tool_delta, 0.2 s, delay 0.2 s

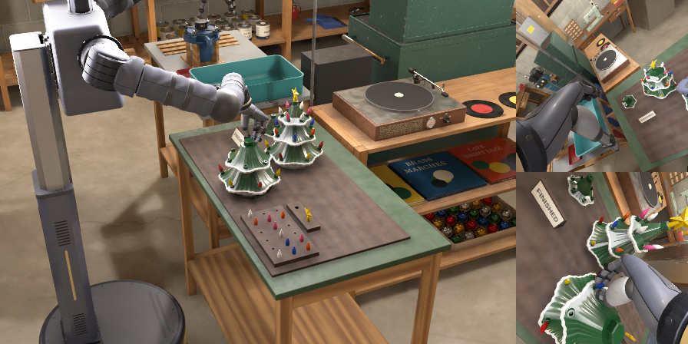R -27 1093 2016, -4 94 -33, 73 25 63, 8, tips 14 34 124, 23 57 125, 6 57 125, -10 42 59, -22 41 53. L -147 729 2264, 0 100 0, -94 0 -35, 96, tips 15 12 123, 21 -106 124, 4 -106 125, -13 -107 122, -28 -104 102. Base. Camera 2037, 0 52 86, 100 1 0

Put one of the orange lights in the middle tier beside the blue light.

R501500492500500500510t500496500i500506500m500506500r500499505l501499503 L500500500 B500500500
